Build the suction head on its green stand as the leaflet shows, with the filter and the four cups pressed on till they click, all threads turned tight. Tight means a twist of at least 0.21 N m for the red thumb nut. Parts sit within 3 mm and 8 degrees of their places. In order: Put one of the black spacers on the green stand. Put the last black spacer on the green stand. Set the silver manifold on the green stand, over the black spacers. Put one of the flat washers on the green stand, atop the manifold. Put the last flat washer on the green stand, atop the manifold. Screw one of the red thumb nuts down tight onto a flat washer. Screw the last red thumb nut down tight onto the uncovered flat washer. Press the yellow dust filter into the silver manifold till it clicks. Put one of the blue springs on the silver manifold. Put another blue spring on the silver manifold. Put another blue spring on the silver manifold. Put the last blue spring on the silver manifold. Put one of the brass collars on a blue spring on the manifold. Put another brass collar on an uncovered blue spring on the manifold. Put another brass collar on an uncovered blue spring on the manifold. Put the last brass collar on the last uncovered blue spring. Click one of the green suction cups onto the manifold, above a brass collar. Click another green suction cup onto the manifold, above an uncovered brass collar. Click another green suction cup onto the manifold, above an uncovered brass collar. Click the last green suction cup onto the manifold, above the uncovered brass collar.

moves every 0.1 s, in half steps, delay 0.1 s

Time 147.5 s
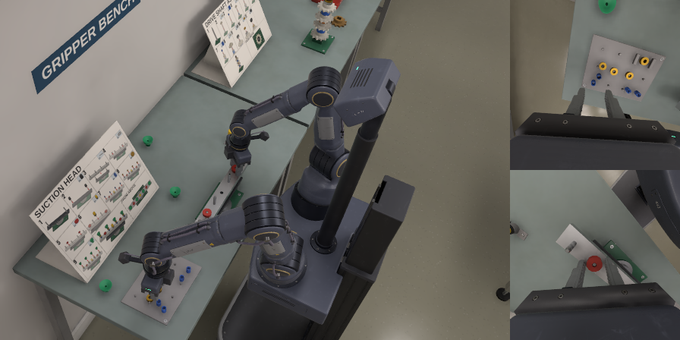C551 R523868547500600500541500409037e576752535 L470861426500600500526500597037e532756424

R502500502500412500500
R502498502500394500500
R502498502500394498500
R502500502500392498500
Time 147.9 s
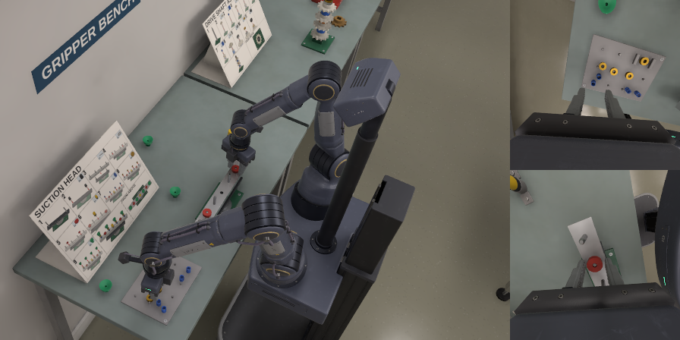C551 R523868547500600500588500453037e576752543 L470861426500600500526500597037e532756424

R502500500500392500500
R502498500500392500500
R502498500500392500500
R502500502500392500500
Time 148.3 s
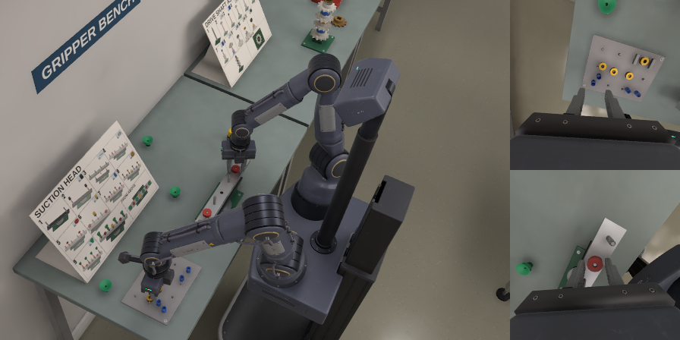C551 R523868547500600500597500523037e577753549 L470861426500600500526500597037e532756424

R504500501500392498500
R502498500500392498500
R502498500500392500500
R502500500500394500500
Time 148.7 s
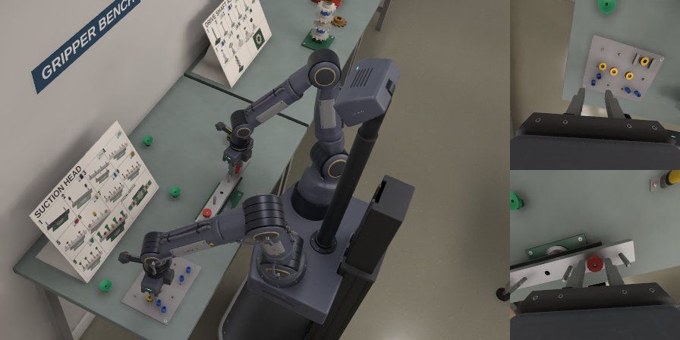C551 R523868547500600500540500592037e577754557 L470861426500600500526500597037e532756424

R502500500500392498500
R502498502500392498500
R502498502500392500500
R504500499500390500500
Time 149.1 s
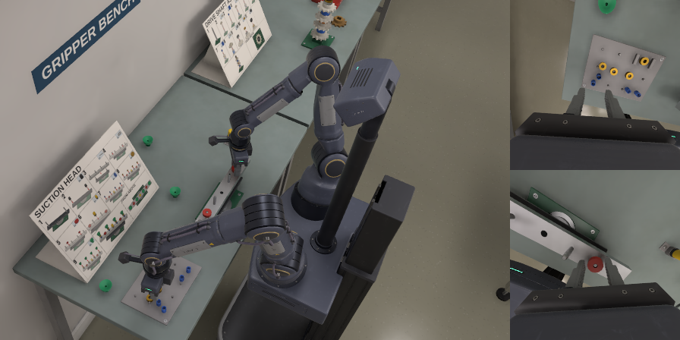C551 R523868547500600500460500592037e578755562 L469861426500600500526500597037e532756424

R504500499500394500500
R502498500500392498500
R502498502500394498500
R502500500500394500500
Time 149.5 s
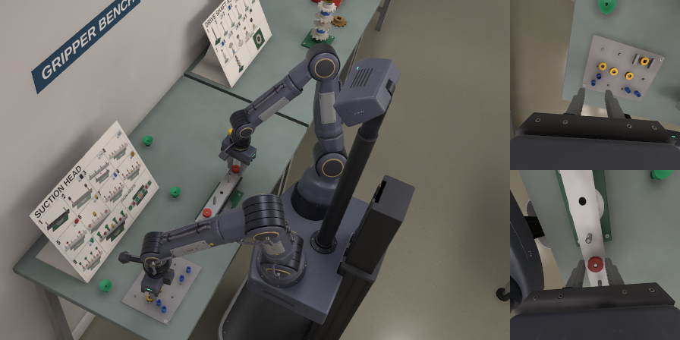C551 R523868547500600500405500533037e577757567 L470861426500600500526500597037e532756424

R502500500500394500500
R502500500500394500500
R502498502500394500500
R502498502500394500500
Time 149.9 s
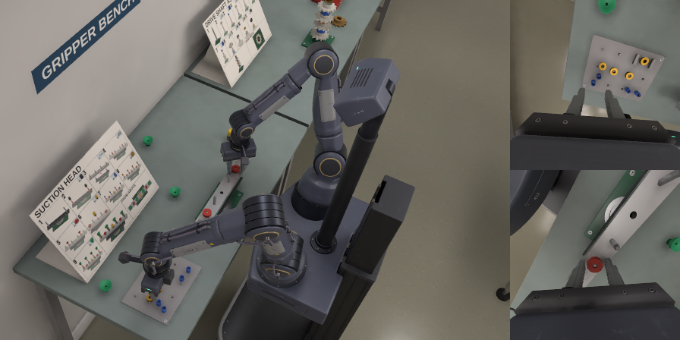C551 R523868547500600501407500462037e577758570 L470861426500600500526500597037e532756424

R502500500500392498500
R502500500500392498500e497508515
R502498500500404500500
R502498500500440500500
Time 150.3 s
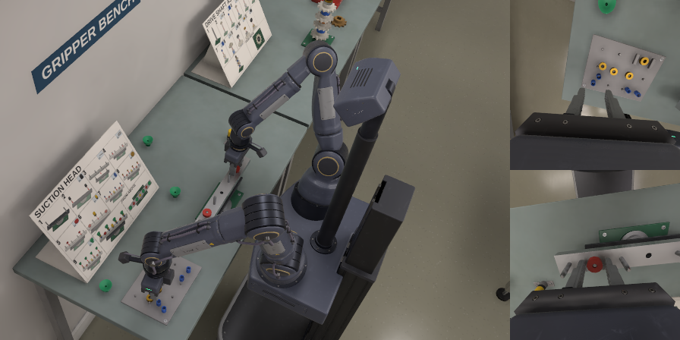C551 R523868547500600501473501404037e577760575 L470861426500600500526500597037e532756424

hold
hold
R502500500500500500482
hold
